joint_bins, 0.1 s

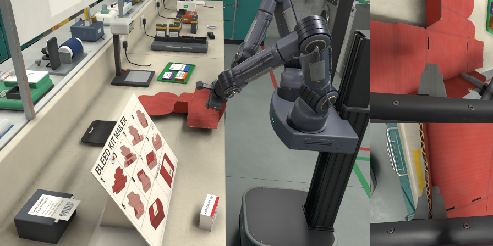R joints -39 35 -15 126 -78 13 12, 415 -44 30, 40 13 -91, 91 -6 40, 3. L joints 32 24 26 112 22 32 -30, 475 163 106, 31 -61 -73, -11 -79 61, 0. Torso joints 532. Base. Camera 471 1431 744, 7 -86 -50, -100 -9 3

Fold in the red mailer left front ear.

132 128 136 133 82 139 174 0 141 123 135 136 137 126 114 1 128 128 128 128
